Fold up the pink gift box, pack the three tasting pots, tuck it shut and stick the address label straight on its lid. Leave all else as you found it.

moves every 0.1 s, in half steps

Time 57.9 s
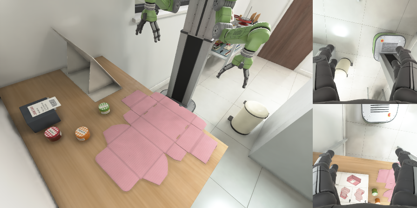C545 R497592491500600500584500446126t518426647i518574647m482574647r482426647e535558552 L622612420500600500416500554126t518574647i518426647m482426647r482574647e614573493

R501500502 L501500502
R501500502
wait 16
L499498498t500499500i500501500m500501500r500499500
R500502500t500506500i500494500m500494500r500506500 L500498486t500494500i500506500m500506500r500494500
R498502497t500512500i500489500m500489500r500511500 L500498471500502500500t500488500i500512500m500512500r500488500
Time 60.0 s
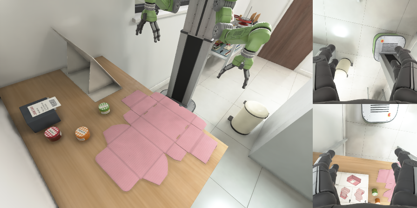C545 R497593491500600500584500446124t518430647i518570647m482570647r482430647e535558552 L622611418500600500416500554123t518570647i518430647m482430647r482570647e614573491

R497504495499500498500t500511500i500489500m500489500r500511500 L486494454500516500500t500489500i500511500m500511500r500488500
R498504494t500509499i500490499m500490499r500510499 L463486446500530500500t500491500i500511500m500511500r500489500
R499506496499500498500t500506500i500489500m500489500r500511500 L436480464500546500500t500494500i500511500m500511500r500489500
R498506494t500505500i500489500m500489500r500511500 L418478490498556501500t500495500i500511500m500511500r500489500
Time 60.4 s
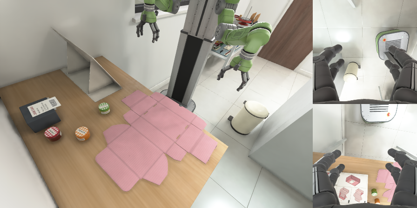C545 R497594489501600500584499446097t518442647i518555647m482555647r482445647e534559551 L613609409500600501433500574096t518558647i518445647m482445647r482555647e614571482

R497506495499500498500t500505500i500488500m500488500r500512500 L412476507498560501500t500495500i500511500m500511500r500489500
R497508495t500507500i500489498m500489498r500511498 L412476509498562501500t500493500i500511497m500511497r500489497
R495510493496500498500t500508500i500489493m500489493r500511493 L414478508498562501500t500492500i500511493m500511493r500489493
R495510489496500498500t500508500i500488487m500488487r500512487 L414482508501560502500t500492500i500512487m500512487r500488487
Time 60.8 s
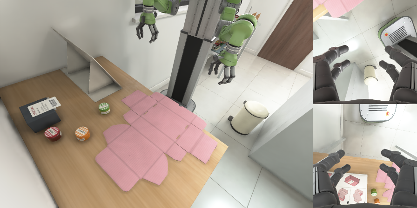C545 R496596487503600498584497446073t518451647i518540642m482540642r482460642e533561549 L594604410501600500472501596073t518549647i518460642m482460642r482540642e611567481

R495512486498500497500t500509497i500489486m500489486r500511486 L412484507501560502500t500491497i500511487m500511487r500489487
R495514486498500497500t500509493i500496493m500496493r500504493 L412486507501560502500t500491493i500504493m500504493r500496493e481480486
R495514486498500497500t500509490i500497496m500497496r500503496 L414488508499562503500t500491490i500503496m500503496r500497496e480482485
R495514486498500497500t500510487 L414490508499562503500t500490487r500499498e476486483
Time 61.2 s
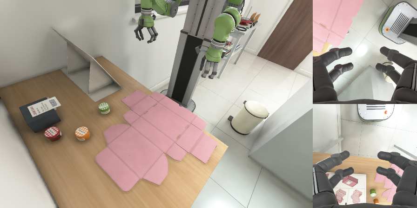C545 R495599484505600497584494446053t518463638i518532632m482532632r482468632e531563547 L575602412501600500518500598052t518537638i518468632m482468632r482531632e607563478

R494516485497500495500t500509496i500495498m500495498r500505498 L413494511499560503500t500491495i500505498m500505498r500496498e472488480
R494516485t500510501i500485494m500485494r500515494e492510488 L413496511501560502500t500490501i500516494m500516494r500485494
R494516485496500498500t500497503i500501500m500501500r500499500e493506490 L416500512500560500500t500503502i500499500m500499500r500501500
R496514483495500496500t500499495e493504490 L417504513498560501500t500501496i500496501m500496501r500503501
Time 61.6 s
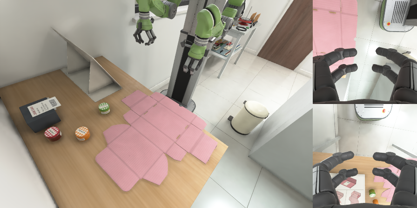C545 R494603480508600495584491446040t518469636i518525629m482525629r482475629e529565544 L556602413501600500559499581040t518531636i518475629m482475629r482525629e600560474

R496514483t500498494e492506488 L421508513499560503500t500503495i500492502m500492502r500508502
R494514485498500497500i500503501m500503501r500497501e491504487 L427510511499562503500t500500496r500504501
R495514486498500497500e492504488 L435512511499562503500
R495514486498500497500e493504490 L440512512501560502500
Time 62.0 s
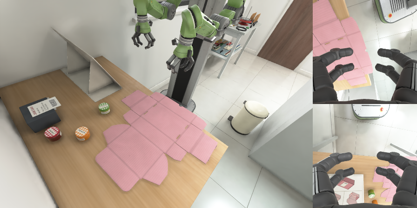C545 R493606476511599494584487447046t518469631i518531631m482531631r482469631e528566541 L540604416500600500588500547046t518531631i518470630m482470630r482531631e593559470

R497512488496500498500e494504492 L445514511501560502500
R498512489496500498500 L451516509499560503500
R499510491498502497500 L456518511498560501500
R499508491 L461516510498560501500
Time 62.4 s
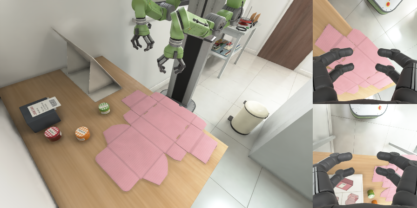C545 R492609474513599492583485446046t518469631i518531631m482531631r482469631e526567540 L530608418501600500600499504046t518531631i518470630m482470630r482531631e587558468

R497508492499500498500 L466518511501560502500
R498506494 L471520510501560502500
R499504496497500499500 L474520508498558501500
R502504496 L477518509498552501500
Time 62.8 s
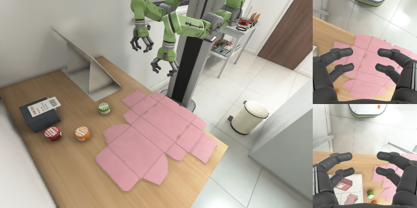C545 R491610472514599491583483446046t518469631i518531631m482531631r482469631e526568539 L523613419501600500592499461046t518531631i518470630m482470630r482531631e583558467

R501504497499500498500 L485512506500540500500
R501502497 L491510504501526502500e493492497
L497504502501514502500
hold
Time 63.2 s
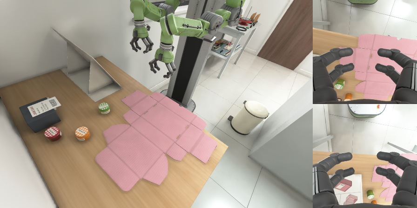C545 R491611471515598491583483447046t518469631i518531631m482531631r482469631e525568538 L521614420500600501584500445046t518531631i518470630m482470630r482531631e581557467

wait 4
L502498503
R503498501
hold
hold
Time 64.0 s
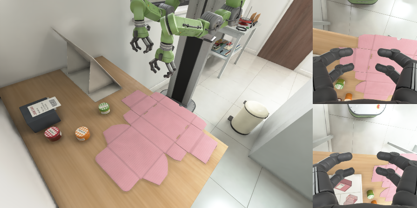C545 R491611471515599491583483447046t518469631i518531631m482531631r482469631e525568538 L521614420500600501584500446046t518531631i518470630m482470630r482531631e582557467

hold
B501503499
B505510498
R503498501 B511521495
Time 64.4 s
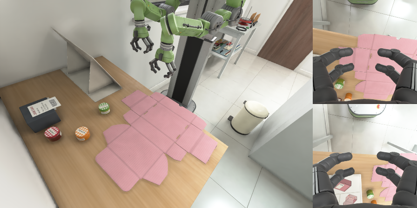C545 R492611470515598490582482446046t518469631i518531631m482531631r482469631e526568537 L521614419500600500584500445046t518531631i518470630m482470630r482531631e582557466

B516532492
B521541490
L509502491 B525549489
B528554487
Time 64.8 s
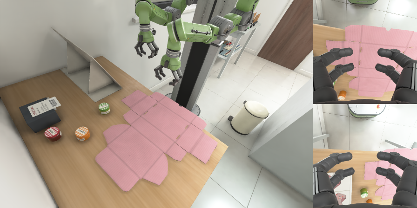C545 R501611454514599490581483444046t518469631i518531631m482531631r482469631e535568522 L529614402500600501582500443046t518531631i518470630m482470630r482531631e590557450

B529558486
B530558485
B530557486
B528554487
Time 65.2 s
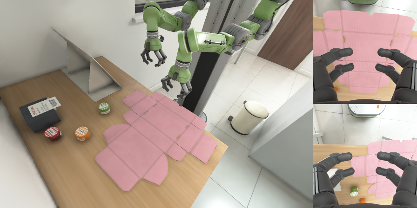C545 R511611434514599490578483440046t518469631i518531631m482531631r482469631e548568500 L537614380500600501580500440046t518531631i518470630m482470630r482531631e600557426

B524549488
B520541490
B516532492
L499496508497500500500 B511522495
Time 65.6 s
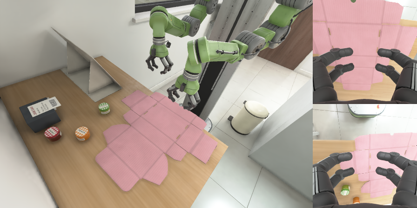C545 R518611419513599490577483438046t518469631i518531631m482531631r482469631e558568484 L542614365500600501578501437046t518531631i518470630m482470630r482531631e607557408

L496496508 B506511497
hold
hold
hold
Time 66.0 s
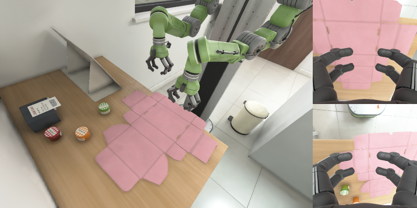C545 R518611419514598489576483438046t518469631i518531631m482531631r482469631e559568482 L542614365500600500578500437046t518531631i518470630m482470630r482531631e608557405

hold
hold
hold
R504506499e499506498 L504506499e500506500
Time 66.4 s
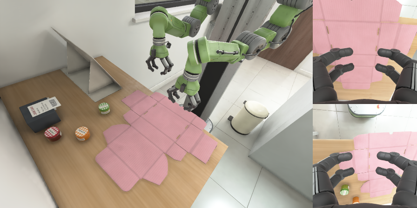C545 R518611419514599489577483438046t518469631i518531631m482531631r482469631e559568481 L542614364500600500578500437046t518531631i518470630m482470630r482531631e607557405

R503520503e500520500 L503518503e500520500
R501536504e499536498 L501534504e499536498
R500546503e499546498 L500548503e499546498
R500552500e499550498 L501554502e499550498
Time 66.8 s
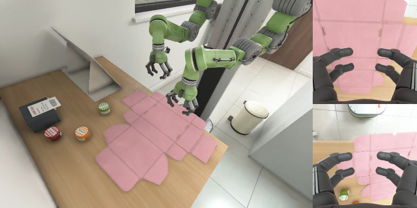C545 R518618419514599489576483438046t518469631i518531631m482531631r482469631e559575481 L542621364500600500578500437046t518531631i518470630m482470630r482531631e607564405

R502550499e499550498 L502550499e499548498
R503544500e499546498 L502544499e499546498
R504532502e499540498 L503532500e499540498
R503516503 L503514503e500526500
